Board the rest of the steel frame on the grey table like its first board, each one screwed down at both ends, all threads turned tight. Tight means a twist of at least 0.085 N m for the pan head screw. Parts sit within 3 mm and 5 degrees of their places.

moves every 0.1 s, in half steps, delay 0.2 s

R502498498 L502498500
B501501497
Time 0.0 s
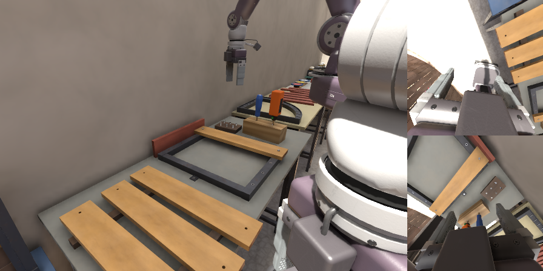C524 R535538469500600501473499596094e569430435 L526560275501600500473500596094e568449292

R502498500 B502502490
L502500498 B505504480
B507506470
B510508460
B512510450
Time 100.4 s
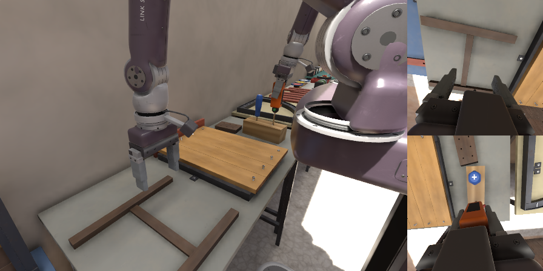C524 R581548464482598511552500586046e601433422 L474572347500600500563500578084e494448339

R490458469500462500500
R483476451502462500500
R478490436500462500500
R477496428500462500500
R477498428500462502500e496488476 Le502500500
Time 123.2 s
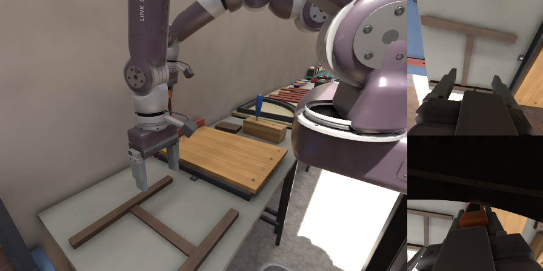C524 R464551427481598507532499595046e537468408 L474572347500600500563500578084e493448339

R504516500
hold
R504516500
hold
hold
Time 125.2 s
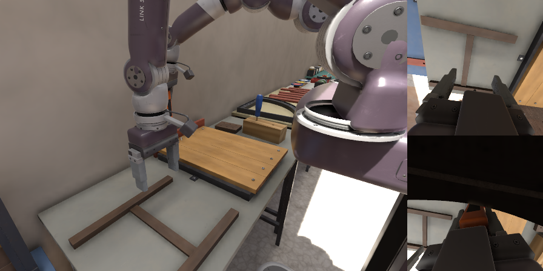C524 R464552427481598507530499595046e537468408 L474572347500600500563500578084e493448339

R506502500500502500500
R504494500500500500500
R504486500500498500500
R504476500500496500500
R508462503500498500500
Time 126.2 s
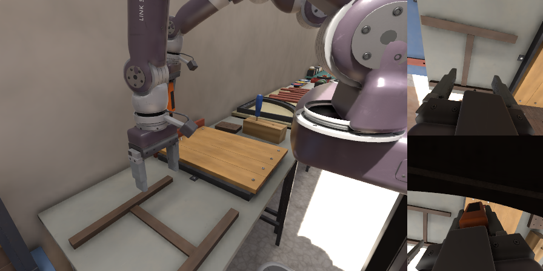C524 R469545433480598507530499595046e541461411 L474572347500600500563499578084e494447339

R532498534
R521496522
R511498509
R506498502
hold
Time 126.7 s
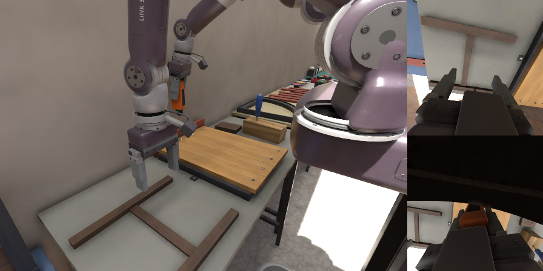C524 R476546442481598507532499595046e545458415 L474572347500600500563500578084e494447339

hold
R502506498
R502516498
R502520498
R502514498
R504510498
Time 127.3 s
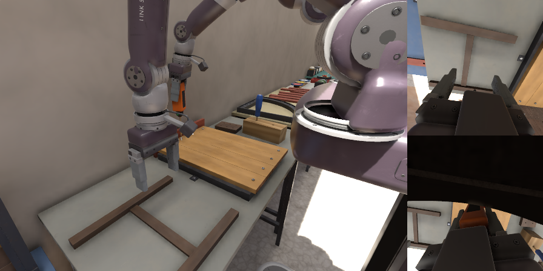C524 R475549441481598507532499595046e544460416 L474572347500600500563500578084e494447339

R504510498
R504512500
hold
R502514500
hold
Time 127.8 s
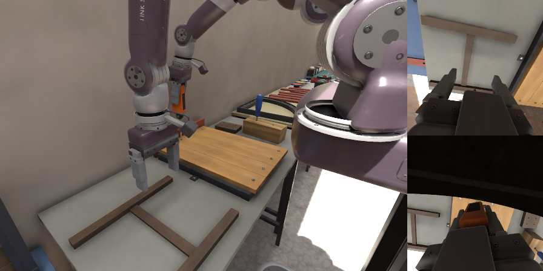C524 R476550441480598508532499595046e543460416 L474572347500600500563500578084e493448339

hold
R504514500 L502498500
R504514500
hold
R504514498
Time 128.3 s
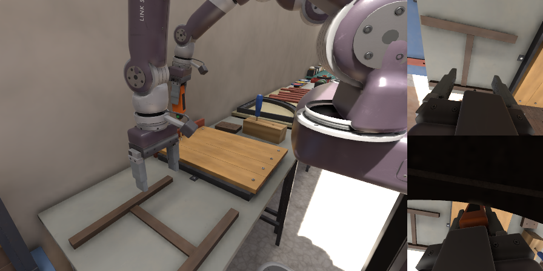C524 R475550441481598507532499595046e543461416 L474572347500600500563500578084e493448339

hold
R504514498
R504514500
R504514500
hold
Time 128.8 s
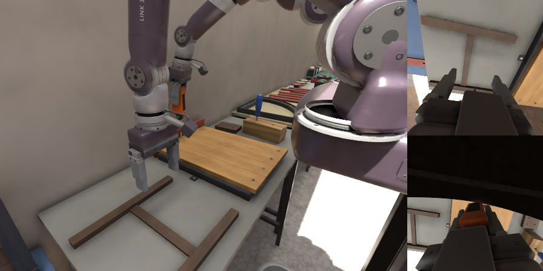C524 R475550441481598508532499595046e543461416 L474572347500600500563500578084e493448339

R504514498
hold
R504514500
hold
R504514500
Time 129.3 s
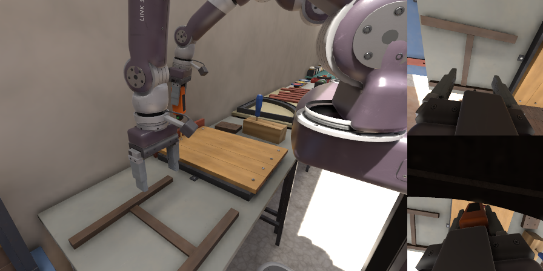C524 R475551441481598508532499595046e543461416 L474572347500600500563500578084e493448339

hold
hold
R504514498
hold
hold
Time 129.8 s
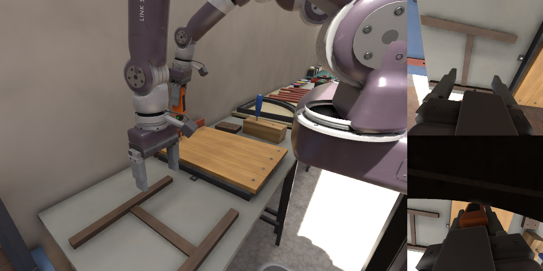C524 R475551441481598507532499595046e543461416 L474572347500600500563500578084e493448339

hold
hold
hold
hold
hold
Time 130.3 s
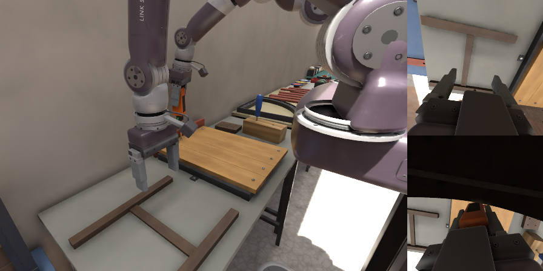C524 R475552441481598507531499595046e543461416 L474572347500600500563500578084e494448339

hold
R504508500498502500500
hold
hold
hold
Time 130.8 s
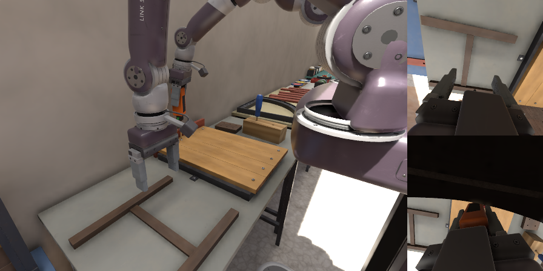C524 R475552441481598507530499595046e543461416 L474572347500600500563500578084e494448339

R504500498500502500500
R504494498500500500500
R502486498498498500500
R504476500498496500500
R506462502
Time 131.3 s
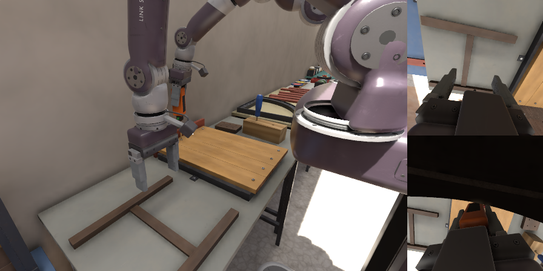C524 R475552441481598507529499596046e543461416 L474572347500600500563500578084e494448339

R513458509500502500500
R530474532500504500500
R546490555500504500500
R548498560500504502500
R543500549500504502500
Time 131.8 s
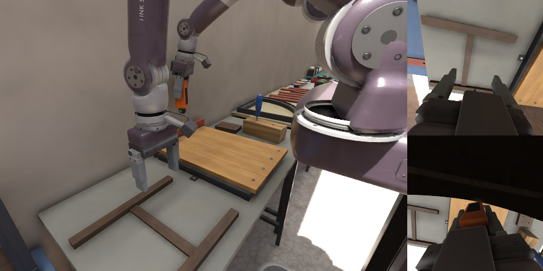C524 R481545448481598506530500595046e547456419 L474572346500600500563499578084e494447339

R532500534500504500500
R521496520
R511496509
hold
hold
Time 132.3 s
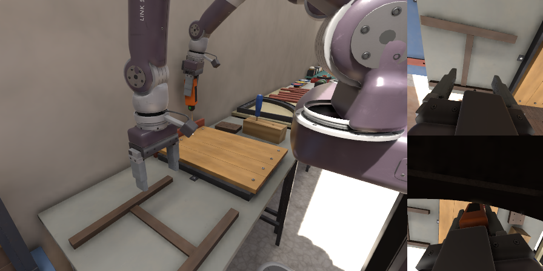C524 R487546456480598507533500595046e551454423 L474572347500600500563500578084e494447339

hold
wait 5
R502506500
R502516500
R504520500
R504514500
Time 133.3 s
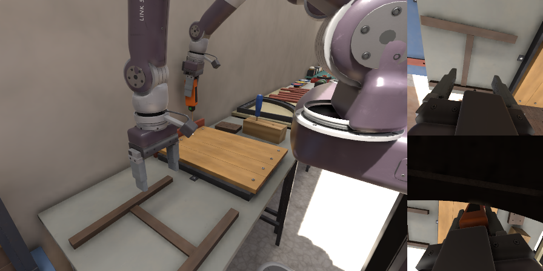C524 R487548456480598507533500595046e550455424 L474572347500600500563500578084e494447339

R504510498
R502510498
hold
R502512500
hold
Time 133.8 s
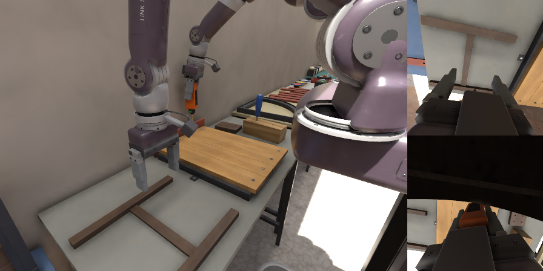C524 R487550456480598507533500594046e550457424 L474572347500600500563500578084e493448339

hold
R504514498
hold
hold
R502514498
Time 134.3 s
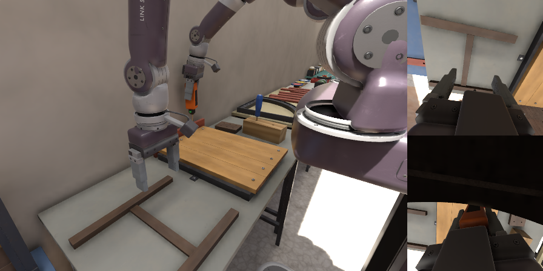C524 R487550456480598507533500595046e550457424 L474572347500600500563500578084e493448339

hold
R502514498
hold
R504514498
hold
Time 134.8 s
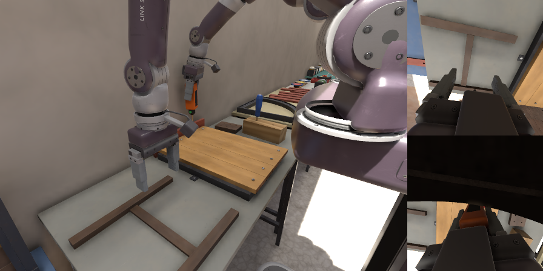C524 R487550456480598507533500595046e549457424 L474572347500600500563500578084e493448339

R504514500
hold
R502514498
R502514498
hold
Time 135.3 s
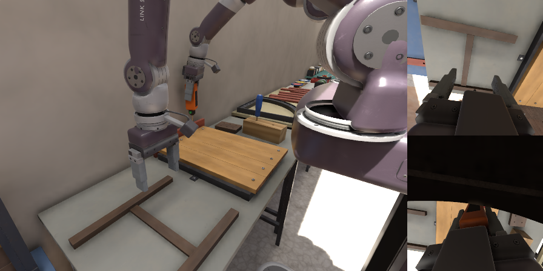C524 R487551457480598507533500595046e549457424 L474572347500600500563500578084e493448339

R504514500
hold
R504514498
R502514498
R502514498
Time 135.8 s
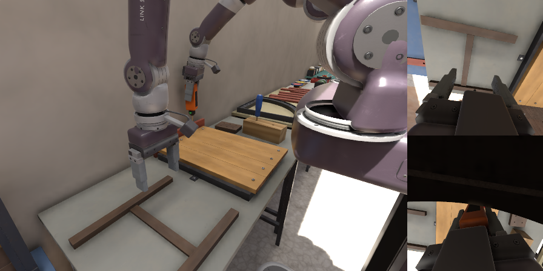C524 R487551457480598507533500595046e549458424 L474572347500600500563500578084e493448339

hold
hold
hold
hold
hold
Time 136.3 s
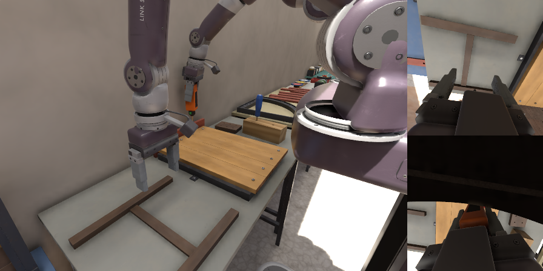C524 R487552456480598507533500595046e549458424 L474572347500600500563500578084e493448339

hold
hold
hold
hold
hold
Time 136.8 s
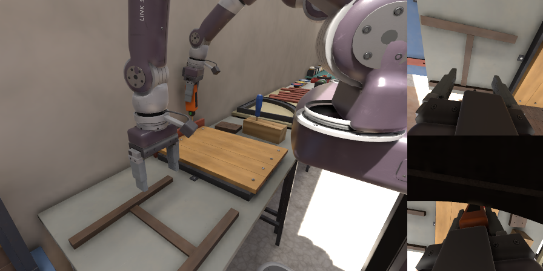C524 R487552456480598507532500595046e549458424 L474572347500600500563500578084e494448339

hold
hold
hold
hold
R504500498500502500500
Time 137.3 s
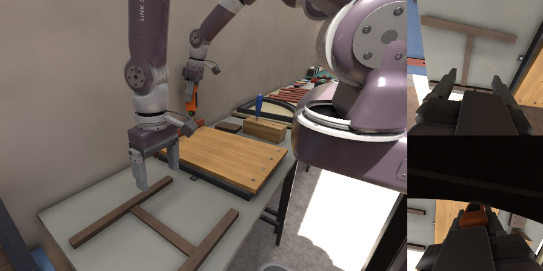C524 R487552456480598507531500595046e549458424 L474572347500600500563500578084e494448339

R504492498500500500500
R502484498500498500500
R504476498
R510458499
R526456498500506500500
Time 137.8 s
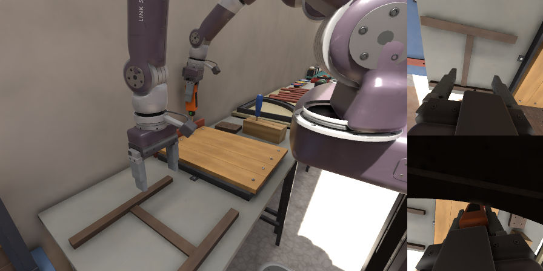C524 R487550457480598507530500595046e550456424 L474572347500600500563500578084e494447339

R558466500500510500500
R592480501498514500500
R610486500498516500500
R616490498500516498500
R616490498500514498500
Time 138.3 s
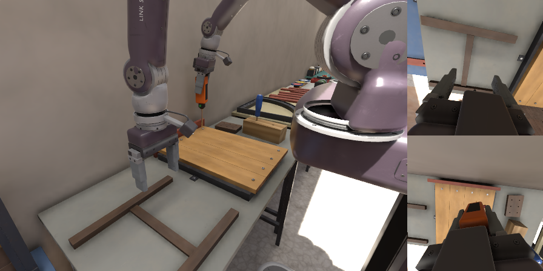C524 R504543456480598508539501592046e561444422 L474572347500600500563500578084e494447339

R614490498500514498500
R614490500500512498500
R614492500500512498500
R614492502498512498500
R614490504498514498500
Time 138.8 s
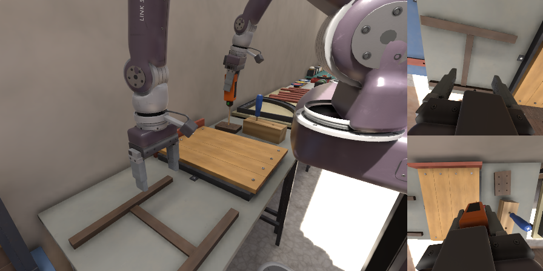C524 R533541456481598511550500587046e578433419 L474572347500600500563500578084e494448339

R613490512500518498500e554474500 Le502500500
R613492520500522498500
R610496530500522498500
R604500532500518498500
R590502525500514498500
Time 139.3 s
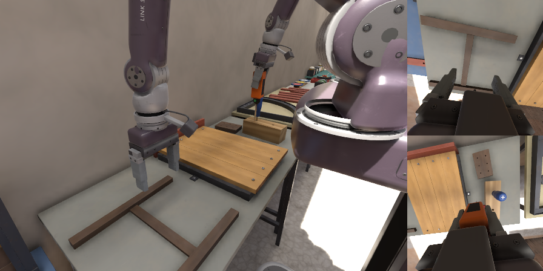C524 R562540461483598513563500578046e592427419 L474572347500600500563500578084e494448339

R575502513500512498500
R556502506
R536502503502504500500
R520500501
R508498499
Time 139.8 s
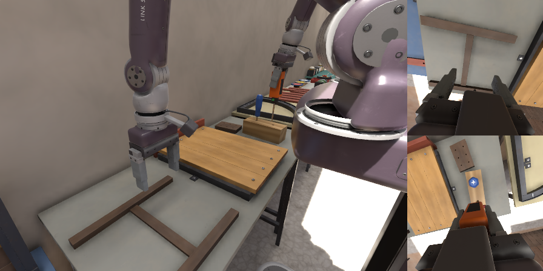C524 R580541464485598515570500572046e600426420 L474572347500600500563500578084e494448339

hold
hold
hold
R500510496
R500522496
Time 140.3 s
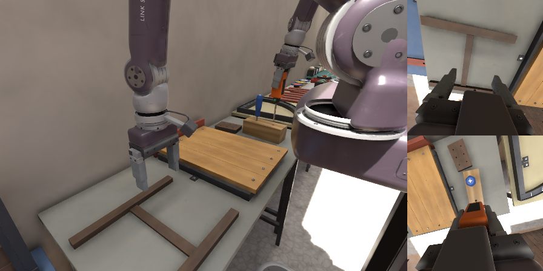C524 R580541465485598515570500572046e600426420 L474572347500600500563500578084e494448339

R500526498
R502526498
R502534498
R502544496
R502548496
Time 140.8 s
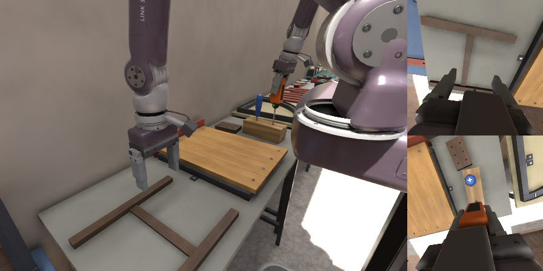C524 R580549464485598515570500572046e598431426 L474572347500600500563500578084e494448339

R502548498
R502538498
R502526496500500500526
R502512496
hold
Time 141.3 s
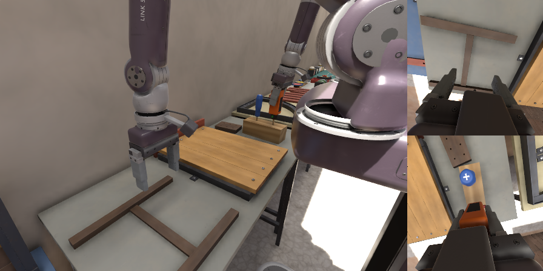C524 R580561464485598515570500572061e597441430 L474572347500600500563500578084e494448339

hold
hold
hold
R502482498
R502460500
R500434500
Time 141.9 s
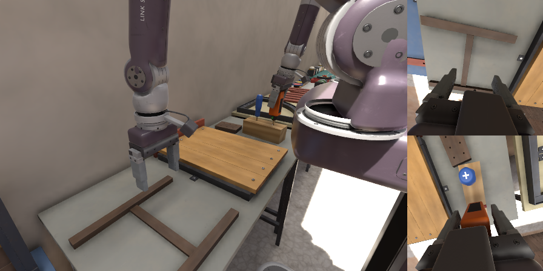C524 R580560464485598515570500572072e597440430 L474572347500600500563500578084e494448339

R500416498
R505412488
R510420475
R515438463
R517458459
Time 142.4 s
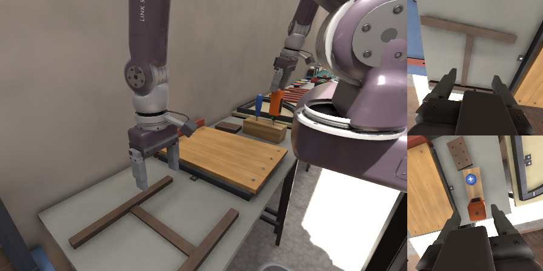C524 R581540462485598515570500572072e601425418 L474572347500600500563500578084e494448339

R514476467
R510486479e510496467
R507492488e507500480
Re503500492
hold
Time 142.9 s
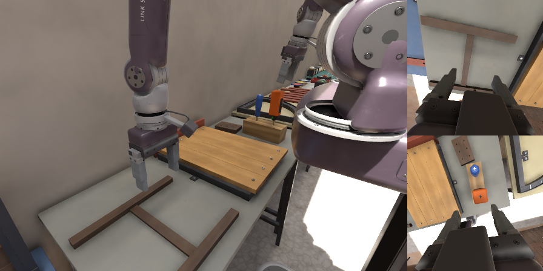C524 R584534455485598515570500572072e604422407 L474572347500600500563500578084e494448339

hold
hold
hold
hold
hold
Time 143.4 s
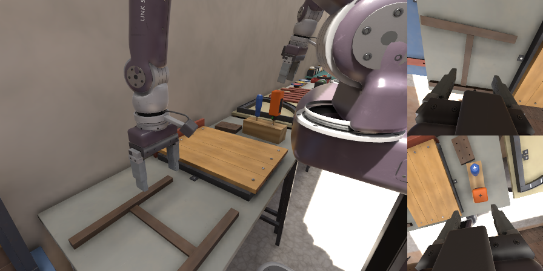C524 R584534455485598515570500572072e604422407 L474572347500600500563500578084e494448339

hold
hold
hold
hold
hold
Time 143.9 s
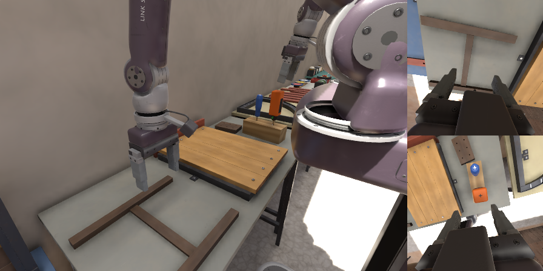C524 R584534455485598515570500572072e604422407 L474572347500600500563500578084e494448339

done
